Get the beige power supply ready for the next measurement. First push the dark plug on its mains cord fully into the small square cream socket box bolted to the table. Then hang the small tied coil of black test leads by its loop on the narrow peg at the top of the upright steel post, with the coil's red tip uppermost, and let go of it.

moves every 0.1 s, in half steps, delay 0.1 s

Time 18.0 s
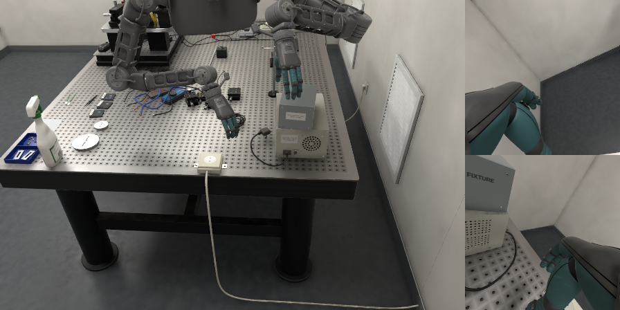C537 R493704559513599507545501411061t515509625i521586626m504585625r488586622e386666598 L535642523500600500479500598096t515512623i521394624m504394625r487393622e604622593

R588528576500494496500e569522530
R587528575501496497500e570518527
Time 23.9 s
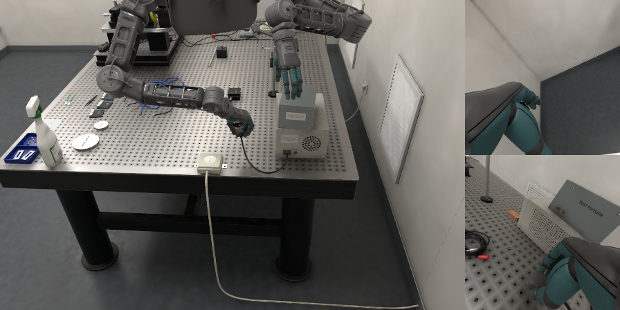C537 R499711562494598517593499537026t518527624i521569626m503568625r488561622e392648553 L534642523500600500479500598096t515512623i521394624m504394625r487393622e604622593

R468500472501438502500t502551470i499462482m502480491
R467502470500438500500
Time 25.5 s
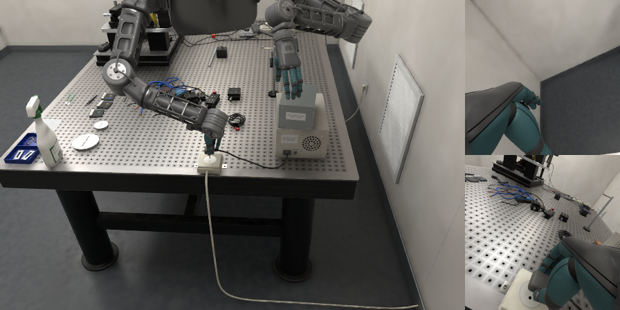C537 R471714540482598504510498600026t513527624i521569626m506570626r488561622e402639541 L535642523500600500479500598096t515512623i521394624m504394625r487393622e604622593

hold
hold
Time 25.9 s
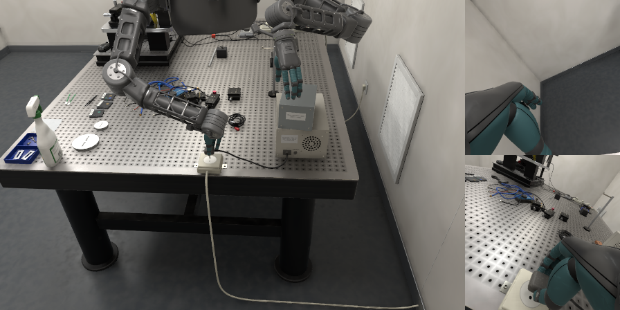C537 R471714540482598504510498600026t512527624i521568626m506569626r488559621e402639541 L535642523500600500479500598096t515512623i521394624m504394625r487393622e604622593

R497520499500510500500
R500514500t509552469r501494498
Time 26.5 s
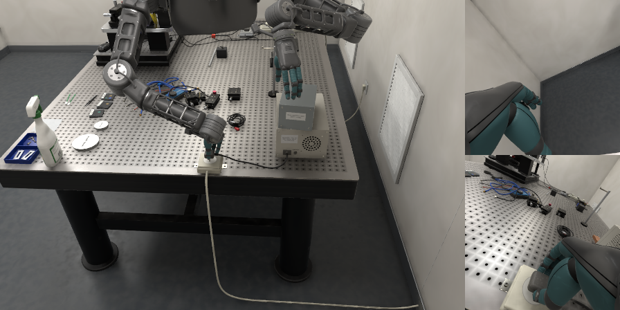C537 R471719540483598505515498599026t513526624i521568626m506569626r488559621e402640542 L535642523500600500479500598096t515512623i521394624m504394625r487393622e604621593

hold
R500502500
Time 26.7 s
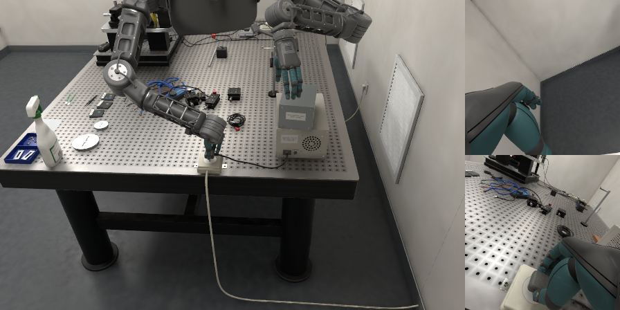C537 R471719539483598505515498599026t513526624i522568626m506569626r488559621e402640542 L534642523500600500479500598096t515512623i521394624m504394625r487393622e604621593

R500504500t509552469r500494498
R500508500
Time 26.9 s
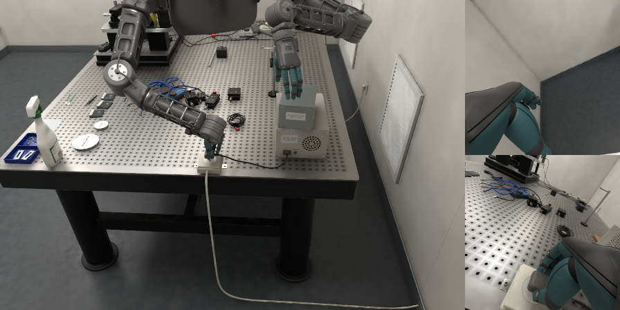C537 R471719539483598505515498599026t513526624i523567626m506569626r488559621e402640542 L535642523500600500479500598096t515512623i521394624m504394625r487393622e604622593

R500514500
R500520500t510553468r500497499
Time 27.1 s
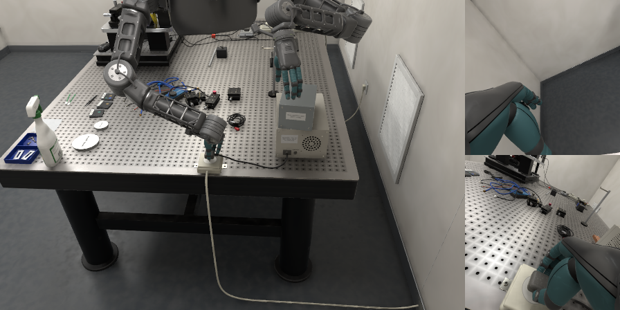C537 R471719539483598505515498599026t514526624i523567626m506569626r488559621e402640542 L535642522500600500479500598096t515512623i521394624m504394625r487393622e604621593

R498524501
R500524500
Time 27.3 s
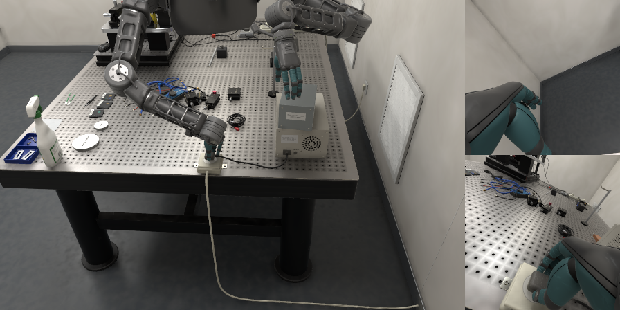C537 R471721540483598505515498599026t514526624i523567626m506569626r488559621e403641542 L534642522500600500479500598096t515512623i521394624m504394625r487393622e604621593

R497526499
R497530499t509554465m498479491r501496498
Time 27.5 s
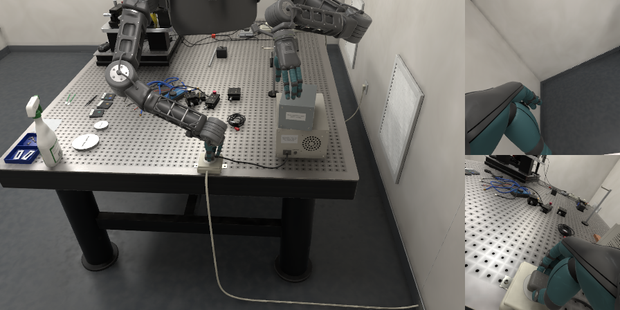C537 R471721539483598505515498599026t514526624i523567626m507569625r488559621e403641542 L534642522500600500479500598096t515512623i521394624m504394625r487393622e604621593

R497532499
R498532501
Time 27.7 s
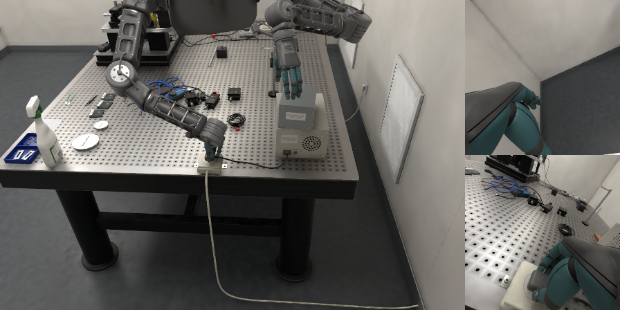C537 R471722539483598505515498599026t514527624i523568626m505569625r488559621e404641542 L534642522500600500479500598096t515512623i521394624m504394625r487393622e604621594

R500528500r500493497
hold
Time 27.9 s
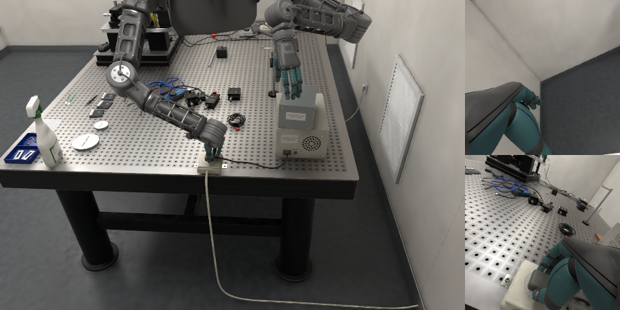C537 R471723539483598505515498599026t514527623i523568626m505570625r488559621e404642543 L534642522500600500479500598096t515512623i521394624m504394625r487393622e604621594

hold
R498518501
R498508501
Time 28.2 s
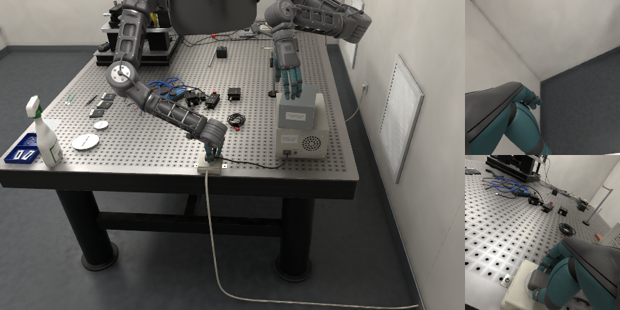C537 R471723539483598505514498599026t514527623i523568626m505570625r487559621e404642543 L534642522500600500479500598096t515512623i521394624m504394625r487393622e604621594

R500502500
R500498500
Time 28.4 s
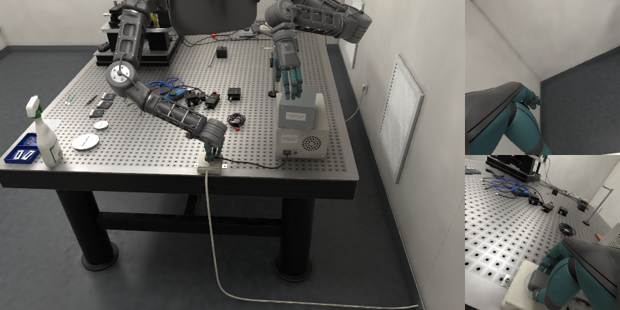C537 R471722539483598505514498599026t514527623i523568626m504569625r487559621e404642543 L535642522500600500479500598096t515512623i521394624m504394625r487393622e604622594

R500498500
hold
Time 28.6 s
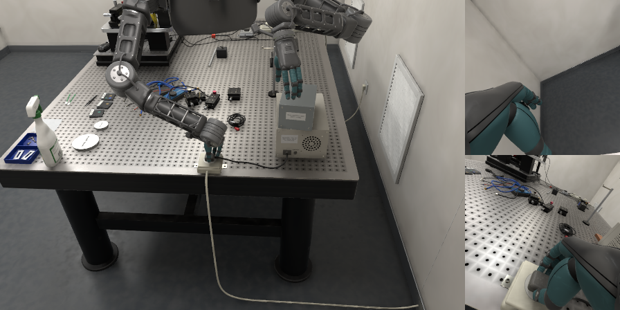C537 R471722539483598504515498599026t513527623i522568626m504569625r487559621e403642543 L535642523500600500479500598096t515512623i521394624m504394625r487393622e604622593

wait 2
Rt505532488i498480494m500489497r501497499
Rt501500500i500499500m500499500r500499500
Rt500498500i500502500m500502500r500502500
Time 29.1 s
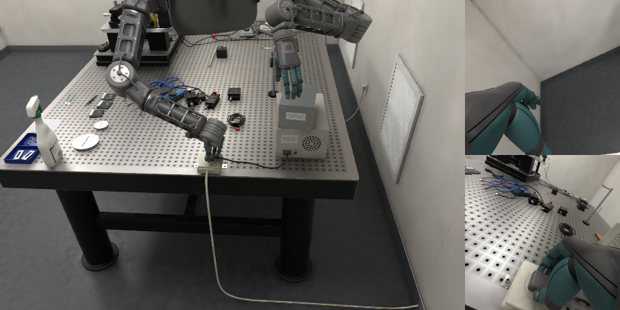C537 R471722539483598504515498599027t513527623i522568626m504570626r487559621e403642543 L535642523500600500479500598096t515512623i521394624m504394625r487393622e604621593

Rt500496500i501504500m500504500r500504500
Rt501491499i500508499m500508499r500512500
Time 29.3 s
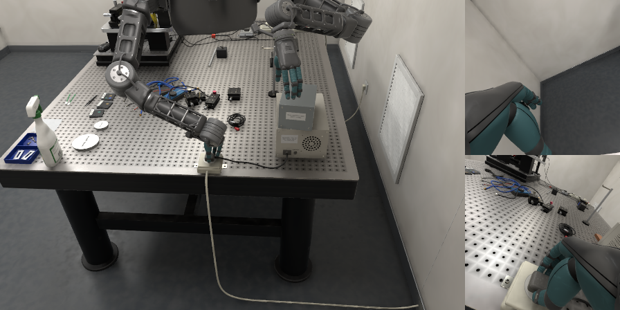C537 R471722540483598504515498599031t513524624i522569626m504571626r487560621e403642543 L535642523500600500479500598096t515512623i521394624m504394625r487393622e604621593

Rt501492500m500508499r500514500
Rt501496501i499502500m500502500r500510500
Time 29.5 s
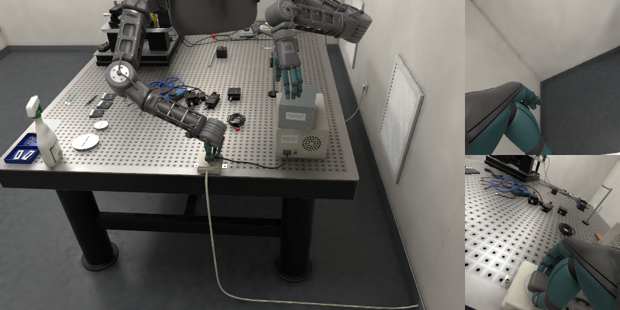C537 R471722539483598504515498599037t513521624i523573626m504574626r487564621e403642543 L535642522500600500479500598096t515512623i521394624m504394625r487393622e604621593

Rt501501501m500497500
R500500500i499498500
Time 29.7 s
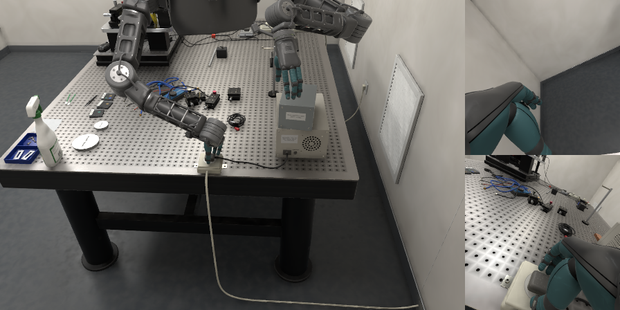C537 R471722539483598504515498599046t514516624i522576625m504579625r487574621e403642543 L535642523500600500479500598096t515512623i521394624m504394625r487393622e604621593

Rt501502500
hold
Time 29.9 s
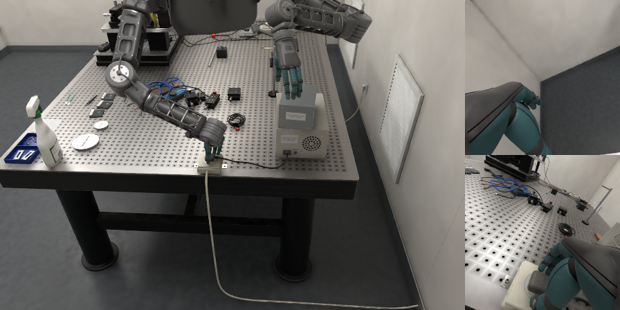C537 R471722539483598504515498599042t515518624i521575626m504575625r487574621e403642543 L535642523500600500479500598096t515512623i521394624m504394625r487393622e604621593

hold
R500494500t500488500i500513500m500513500r500513500
R500486500t500476500i500525500m500524500r500522501
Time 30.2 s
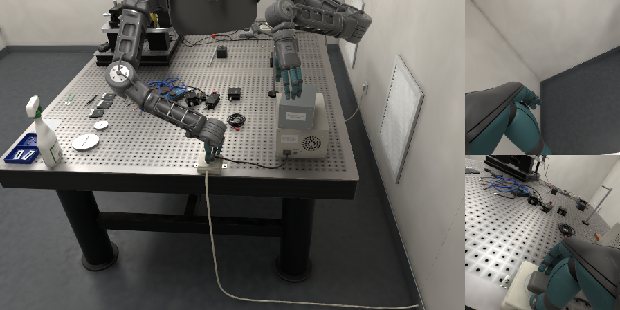C537 R471722539483598504515498599041t515518624i521575625m504575625r487574621e403642543 L535642523500600500479500598096t515512623i521394624m504394625r487393622e604621593

R500468500t500473499i500525500m500528500r500525500
R503452505500504500500
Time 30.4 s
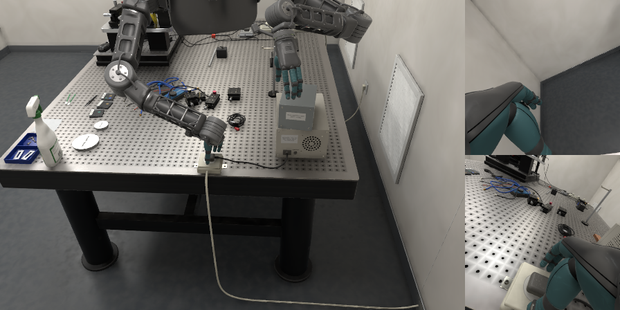C537 R471720540483598504515498599074t515503625i521593626m504591626r487590622e403641542 L535642523500600500479500598096t515512623i521394624m504394625r487393622e604621593

R508438525499516498500i500507499r500510499
R515434551496530497500m500502500r500505500
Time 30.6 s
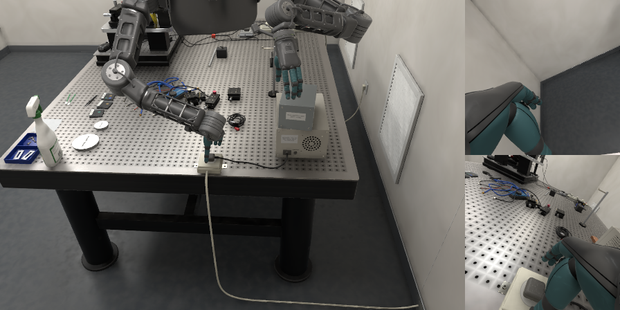C537 R471714540483598505517498598096t515491624i521602625m504604625r487601622e401640542 L535642522500600500479500598096t515512623i521394624m504394625r487393622e604621593

R522454579495542498500
R529480597496548497500e449508528
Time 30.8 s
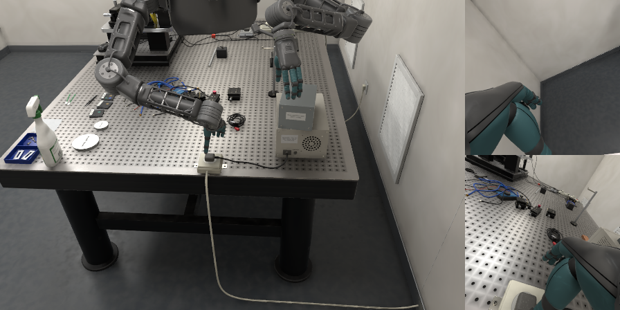C537 R473708546485599505529500596096t515490623i521604625m504605625r487604622e395639543 L535642522500600500479500598096t515512623i521394624m504394625r487393622e604621593

R531498605496552496500
R530502604494554496500
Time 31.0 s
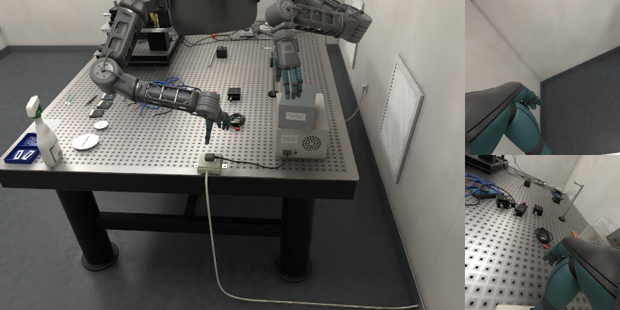C537 R477706557487599506546501589096t515490623i521604625m504605625r487605622e390640546 L535642523500600500479500598096t515512623i521394624m504394625r487393622e604621593

R528502600494556496500
R529502597496556496500
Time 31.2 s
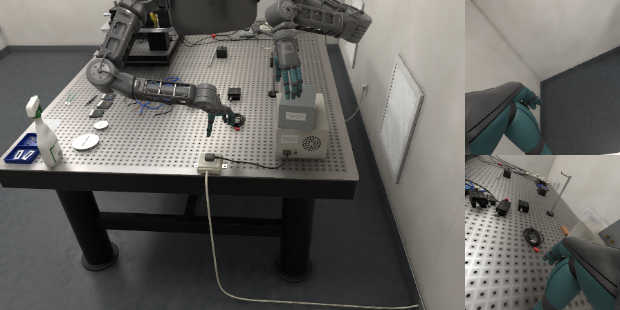C537 R480707567489599505562503578096t515490623i521604625m504605625r487605622e386641550 L534642523500600500479500598096t515512623i521394624m504394625r487393622e604621594

R528502596495556494500
R528502596493554495500
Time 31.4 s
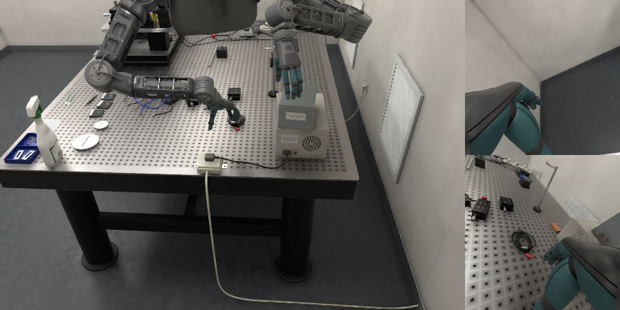C537 R483707577492599506577503564096t515490623i521604625m504605625r487605622e382644554 L535642522500600500479500598096t515512623i521394624m504394625r487393622e604621594

R527502598494554496500
R529502602494556496500
